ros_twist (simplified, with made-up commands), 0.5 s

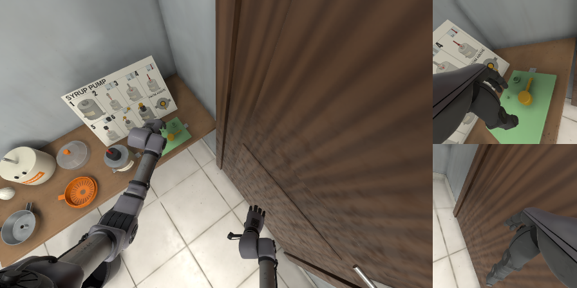R 250 -147 689, -1 -10 -99, 100 -10 0, 96, tips 15 -12 123, 26 105 124, 5 106 125, -16 106 122, -40 102 103. L 522 364 849, 0 -1 -100, -98 -21 0, 61, tips 15 -9 125, 24 -85 126, 5 -85 125, -11 -40 66, -27 -38 59. Base. Camera 214 13 1705, 35 9 -93, 24 -97 0

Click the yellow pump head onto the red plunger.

right_twist: {linear: {x: 0.000, y: 0.000, z: 0.000}, angular: {x: 0.00, y: 0.00, z: 0.00}}
right_gripper: {position: 0.096}
right_thumb: {thumb_x: 0.000, thumb_y: 0.000, thumb_z: 0.000}
right_index: {index_x: 0.000, index_y: 0.000, index_z: 0.000}
right_middle: {middle_x: 0.000, middle_y: 0.000, middle_z: 0.000}
right_ring: {ring_x: 0.000, ring_y: 0.000, ring_z: 0.000}
right_little: {little_x: 0.000, little_y: 0.000, little_z: 0.000}
left_twist: {linear: {x: 0.034, y: -0.037, z: -0.060}, angular: {x: 0.00, y: 0.00, z: 0.27}}
left_gripper: {position: 0.061}
left_thumb: {thumb_x: 0.000, thumb_y: 0.000, thumb_z: 0.000}
left_index: {index_x: 0.000, index_y: 0.000, index_z: 0.000}
left_middle: {middle_x: 0.000, middle_y: 0.000, middle_z: 0.000}
left_ring: {ring_x: 0.000, ring_y: 0.000, ring_z: 0.000}
left_little: {little_x: 0.000, little_y: 0.000, little_z: 0.000}
cmd_vel: {linear: {x: 0.000, y: 0.000}, angular: {z: 0.000}}
